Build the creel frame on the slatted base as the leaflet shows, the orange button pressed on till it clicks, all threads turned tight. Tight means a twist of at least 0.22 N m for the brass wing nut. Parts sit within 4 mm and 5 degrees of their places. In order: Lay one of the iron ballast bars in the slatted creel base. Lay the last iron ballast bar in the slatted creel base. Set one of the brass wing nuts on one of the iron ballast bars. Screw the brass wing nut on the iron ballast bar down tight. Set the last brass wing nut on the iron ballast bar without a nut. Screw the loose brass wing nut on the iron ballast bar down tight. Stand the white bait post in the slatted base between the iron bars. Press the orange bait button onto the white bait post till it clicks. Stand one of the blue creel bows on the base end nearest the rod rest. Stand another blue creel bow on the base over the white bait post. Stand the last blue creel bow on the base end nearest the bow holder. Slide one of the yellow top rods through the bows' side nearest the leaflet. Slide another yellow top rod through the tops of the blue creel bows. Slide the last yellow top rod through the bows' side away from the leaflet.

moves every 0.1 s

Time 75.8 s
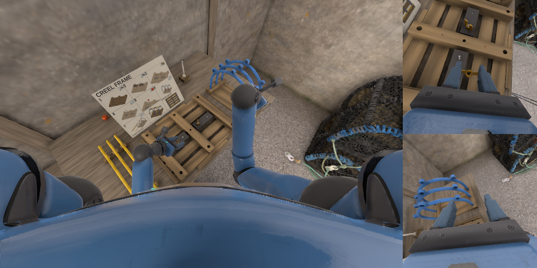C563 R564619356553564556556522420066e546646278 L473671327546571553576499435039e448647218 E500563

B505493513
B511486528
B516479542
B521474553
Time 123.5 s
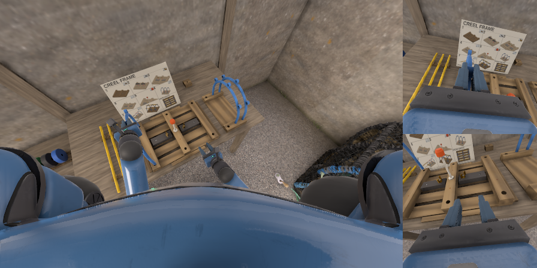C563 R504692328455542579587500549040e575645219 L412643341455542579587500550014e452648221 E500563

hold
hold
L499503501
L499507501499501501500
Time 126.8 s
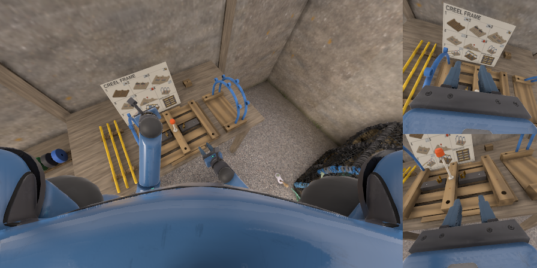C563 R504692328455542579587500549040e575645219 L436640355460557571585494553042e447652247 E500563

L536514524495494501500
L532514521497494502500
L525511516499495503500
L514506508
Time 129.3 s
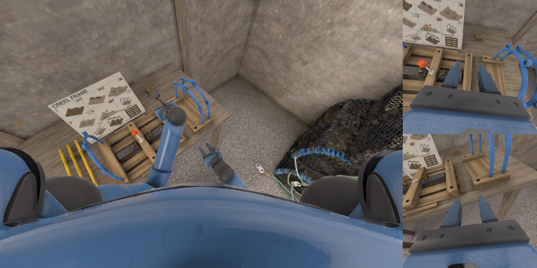C563 R503692328455542579587500550040e573645219 L449645364451559565580501560042e451651262 E500563

hold
hold
hold
hold
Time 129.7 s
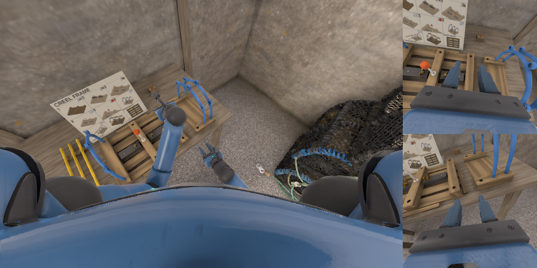C563 R504692328455542579587500549040e575645219 L449646364452559565580500560042e452651261 E500563

hold
hold
hold
hold
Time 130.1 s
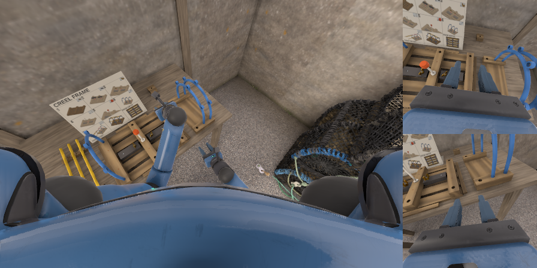C563 R504692328455542579587500549040e575645219 L449645364452559565580500560042e452651262 E500563

L510501513
L522503528500499500500
L529503538500498500500
L532503542500498500500
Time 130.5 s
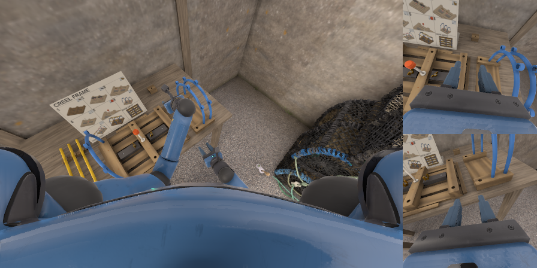C563 R504692328455542579587500549040e574645219 L459647377450559564579500561042e457648272 E500563

L534501542
L534499541501499500500
L534498540501499500500
L534498538501499500500
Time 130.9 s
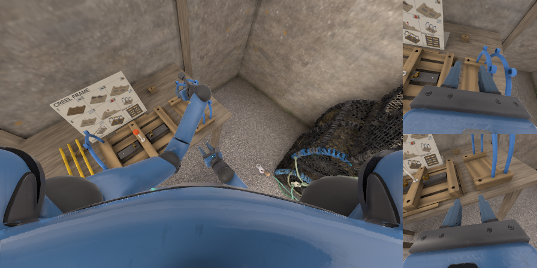C563 R504692328455542579587500549040e575645219 L474647395448558563577500563042e468640289 E500563

L530497532
L523497525501500500500
L515498516
L507499507
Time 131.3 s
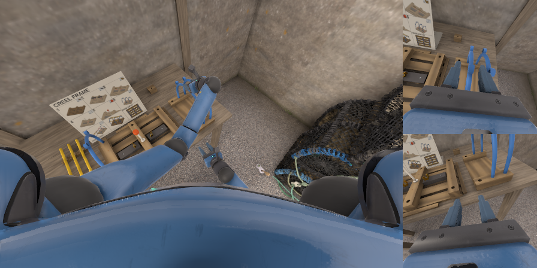C563 R504692328455542579587500549040e574645219 L482646404448557563577500564042e475631299 E500563

L502499502
hold
L501500500
hold
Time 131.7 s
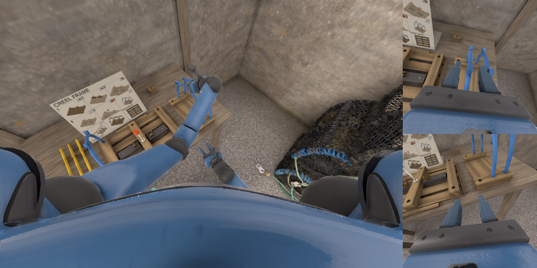C563 R504692328455542579587500549040e575645219 L483646405448557563577500564042e476630300 E500563

hold
hold
hold
L497508505
L495517510
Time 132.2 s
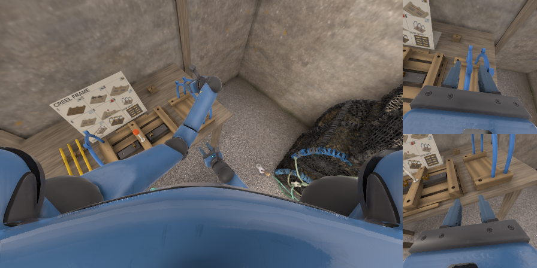C563 R504692328455542579587500549040e575645219 L483647406448557563577500564042e476630300 E500563

L494520512
L493518511500500501460
L495511506500500500460
L498504502500501500460
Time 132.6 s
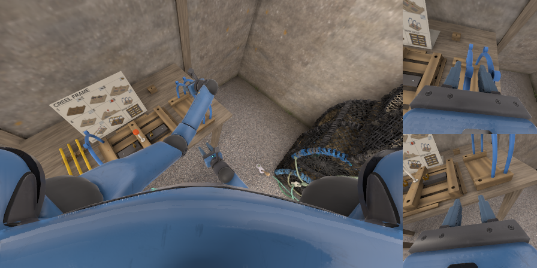C563 R504692328455542579587500549040e575645219 L480655410447557563577501564041e475629302 E500563

L500501500500501500466
L500500499
hold
hold
hold
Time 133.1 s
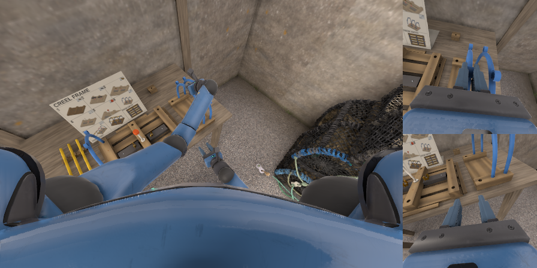C563 R504692328455542579587500549040e575645219 L480655410448557564578500563014e474629302 E500563

hold
L500488500
L499477500
L495471499500500498500
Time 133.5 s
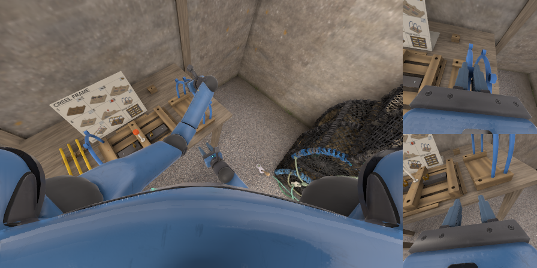C563 R504692328455542579587500549040e575645219 L480649410449558563578500563014e475629302 E500563

L487472496501500496500
L471478490503502493500
L457484485505503490500
L453485479506504489500
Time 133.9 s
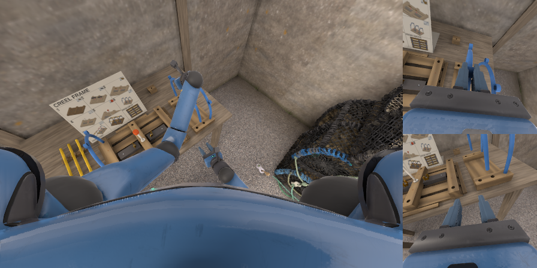C563 R504692328455542579587500550040e574645219 L468641406457560567579489561014e466635298 E500563

L454484474506504491500
L456487471506503495500
L457493470504502499500
L456500469502500502500
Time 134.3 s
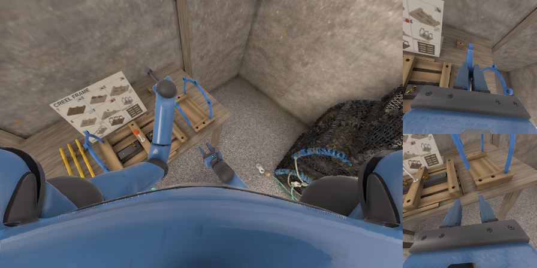C563 R504692328455542579587500550040e575645219 L448636394467559574581477555014e455644284 E500563

L455505467500498504500
L455509465498497505500
L455511463497497506500
L457511460497497506500
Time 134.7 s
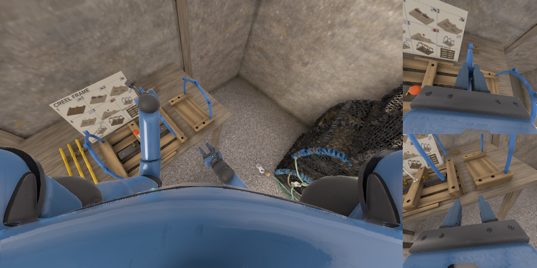C563 R504692328455542579587500550040e575645219 L426640376459557571580485558014e448650269 E500563

L460510458497497506500
L462508455496496506500
L465506454496496506500
L472504460496497505500
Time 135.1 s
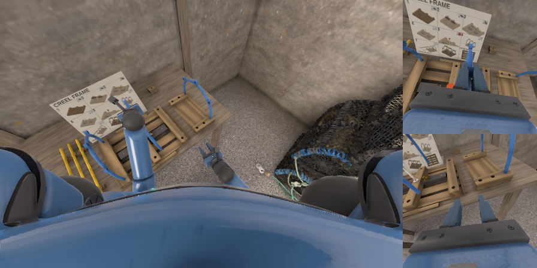C563 R504692328455542579587500550040e575645219 L410643356451557566578496562014e446652252 E500563

L480502468497498504500
L488501480498498503500
L495500490
L498500496
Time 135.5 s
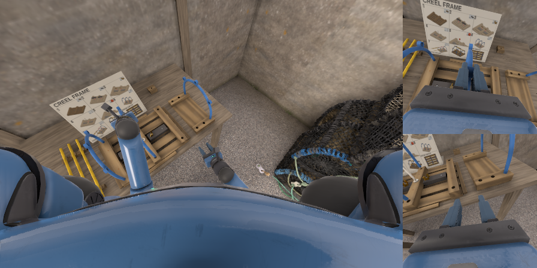C563 R504692328455542579587500549040e575645219 L405644349448557563577500563014e448652244 E500563

hold
hold
L500499500
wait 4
L501504499
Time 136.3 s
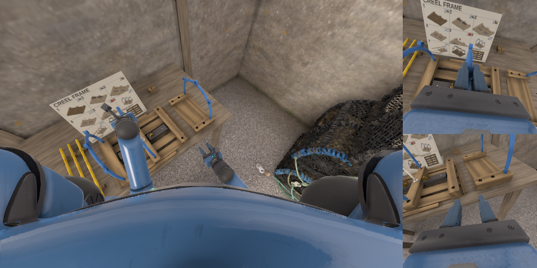C563 R504692328455542579587500549040e575645219 L405644348448557563577500564014e448652244 E500563

L501508499
L501509499500501501500
L500509499
L500505500500500500500
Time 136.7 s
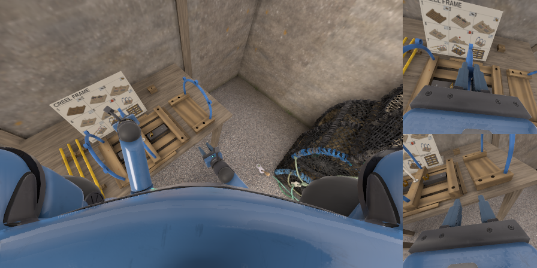C563 R504692328455542579587500549040e575645219 L405648348448557564578500563014e448652241 E500563

hold
L500500500
hold
L500500499
L500505499
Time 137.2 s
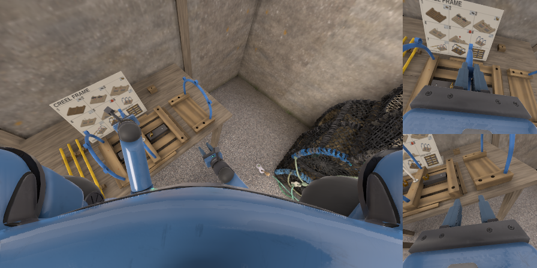C563 R504692328455542579587500549040e575645219 L405648348448557564577500563014e448652241 E500563

L500510500
L500511500
L500510500500500500528
L500506500
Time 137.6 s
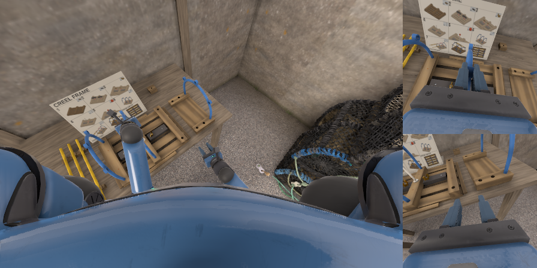C563 R504692328455542579587500549040e575645219 L405653348448557564577500563014e449652239 E500563

hold
hold
hold
hold
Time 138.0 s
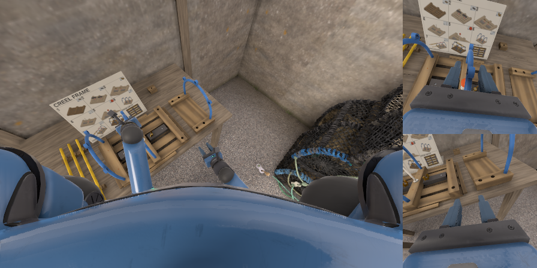C563 R504692328455542579587500549040e575645219 L405654348448557564577500563042e448652239 E500563

hold
hold
hold
hold
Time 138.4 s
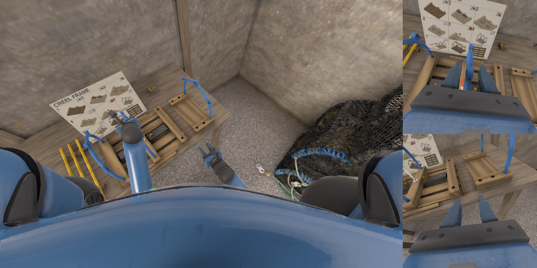C563 R504692328455542579587500549040e575645219 L405653348448557564577500563042e449652238 E500563

hold
hold
hold
L504485496
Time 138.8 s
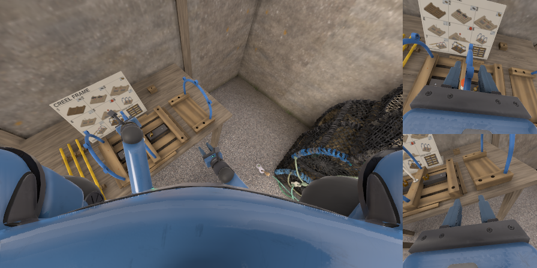C563 R504692328455542579587500549040e575645219 L405653348448557564577500563042e449652238 E500563

L509472495
L517471506501500498500
L526475521503500496500
L535480533505500494500
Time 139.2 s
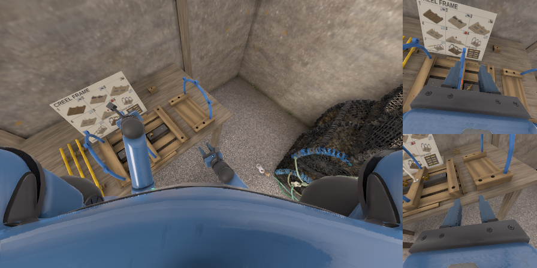C563 R504692328455542579587500549040e575645220 L411643350449557565577498563042e447652247 E500563

L541484539505500492500
L545484538505500492500
L547483534505500492500
L547485531504500493500
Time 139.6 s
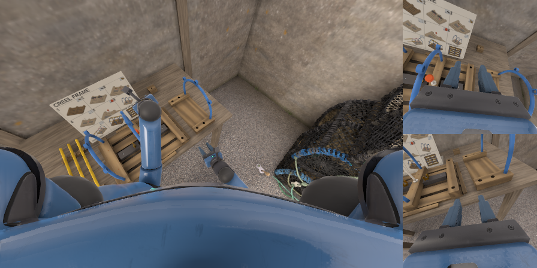C563 R504692328455542579587500549040e575645219 L429635365455557569576484563042e449651265 E500563

L546489531503500494500
L544493532501500495500
L543497532500499497500
L541502533499499499500
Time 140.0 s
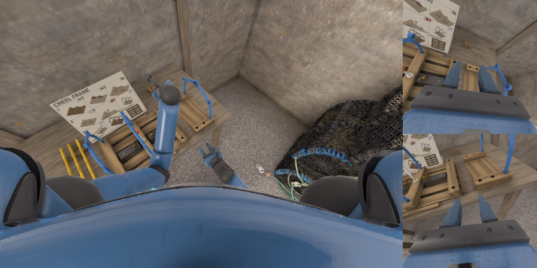C563 R504692328455542579587500549040e575645219 L452631382459559570573476563042e457646280 E500563

L540506534498499500500
L538511536497499502500
L538515538497500505500
L539518537496501506500
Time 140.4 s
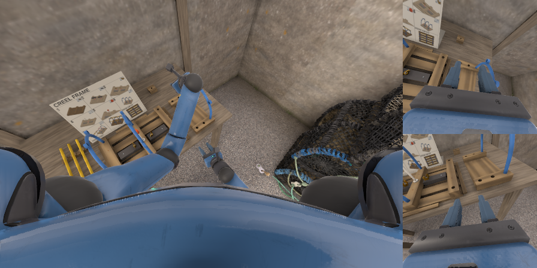C563 R504692328455542579587500549040e575645219 L470636398456560567573481566042e467637294 E500563

L540519534496501507500
L541517529496502508500
L540515523496503507500
L533511517497503506500
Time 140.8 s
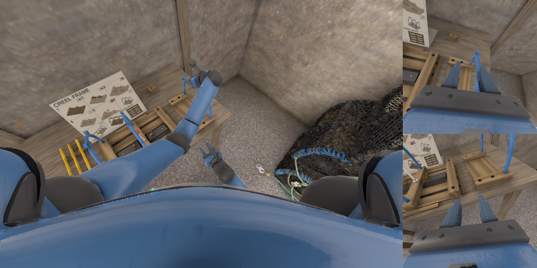C563 R504692328455542579587500549040e575645219 L488643411450559564576494565042e479624305 E500563

L525508511498502505500
L515505506499502503500
L507502502499501501500
L502501500
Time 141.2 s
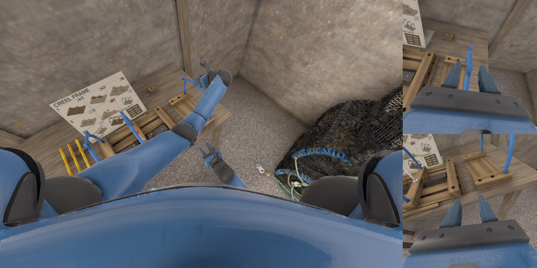C563 R504692328455542579587500549040e574645219 L496646414448557563577500564042e484617309 E500563

L501500500500501500500
hold
hold
hold
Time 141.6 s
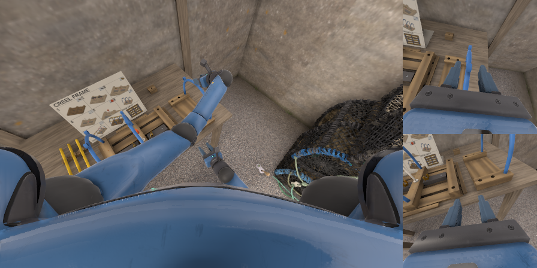C563 R504692328455542579587500549040e575645219 L496646414449557564578500563042e484617309 E500563

L496509506
L492517511
L490520512
L491519511500500500460
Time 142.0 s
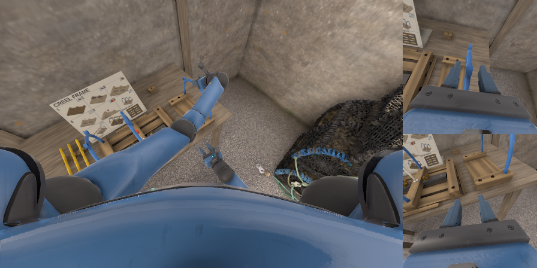C563 R504692328455542579587500549040e575645219 L493653418448557564578500563042e484615311 E500563

L495512507500500500460
L498504502500500500460
L500500499500500500462
hold
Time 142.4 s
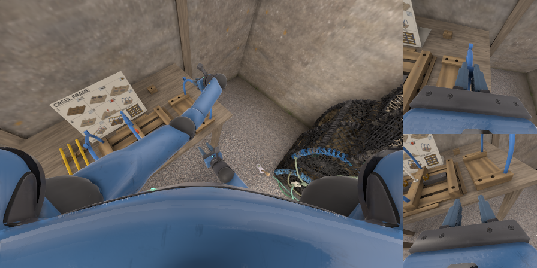C563 R504692328455542579587500549040e575645219 L492655420448557564578500563014e483613313 E500563

hold
hold
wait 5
L500487500
L500475499
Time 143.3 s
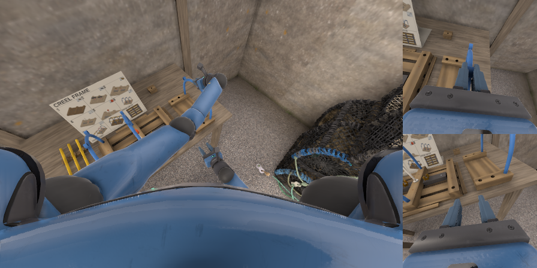C563 R504692328455542579587500549040e575645219 L492653420448557564578500563014e483614313 E500563

L495471497
L488473494501499499500
L475480487502498497500
L464489480504498496500
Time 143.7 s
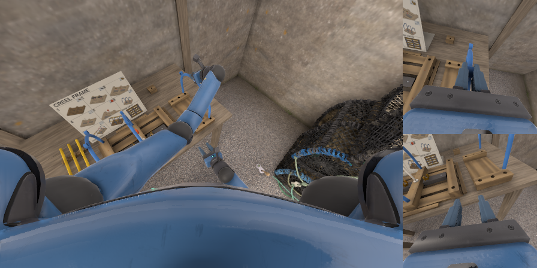C563 R504692328455542579587500549040e574645219 L486642417449558564577497564014e479620309 E500563

L458493473504498496500
L457494468503499497500
L456497464
L456501461500499501500
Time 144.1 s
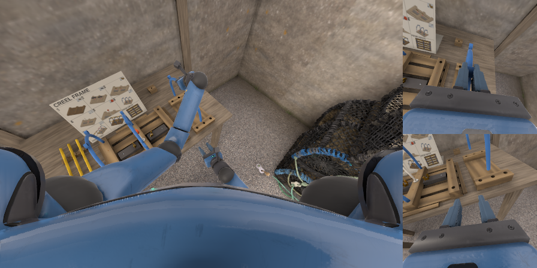C563 R504692328455542579587500550040e575645219 L467640403451558566576491564014e467636296 E500563

L457505460498500503500
L458508460497500505500
L464508465497500505500
L473506472498501504500
